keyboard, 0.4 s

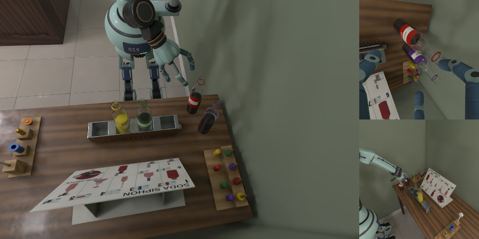R 69 547 456, 60 77 -21, 73 -64 -24, 95, tips 0 -76 147, 39 23 147, -39 22 147. Base. Camera 811, 9 89 44, 99 -10 0

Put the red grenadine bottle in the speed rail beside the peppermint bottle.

> d21 f6 w11 q5
